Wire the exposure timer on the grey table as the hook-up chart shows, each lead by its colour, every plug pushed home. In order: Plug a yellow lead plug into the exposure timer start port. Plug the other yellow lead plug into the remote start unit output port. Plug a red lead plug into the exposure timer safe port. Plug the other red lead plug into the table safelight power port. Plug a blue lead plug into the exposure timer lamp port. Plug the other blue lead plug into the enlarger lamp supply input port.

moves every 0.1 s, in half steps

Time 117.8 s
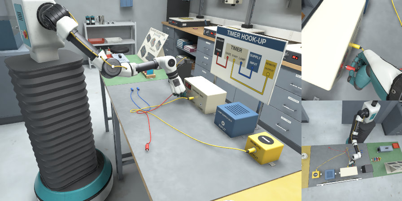C528 R549635533527579555529547417002t516535606i518557609m507546562r490544555l478542551e449587508

R511492508500504500500t503514493i503485491
R511494510500504500500t504516492i504483490
R512494512500504500500t504518491i504482488
R514494512500504498500t505520489i504480486
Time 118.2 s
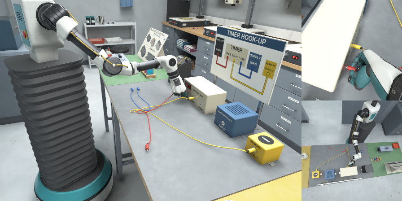C528 R550635534528580554526547416001t515535606i518557609m507545563r490544555l478542551e450586511

R516492512t506521487i505478484
R518492515500502498500
R514492514
hold
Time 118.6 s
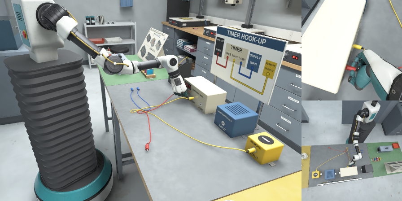C528 R551635534529580553524547415001t514535605i518557608m507545563r490544555l478542551e451584514

R514492512502500498500
hold
hold
R509494507500496498500t505516491i504483489
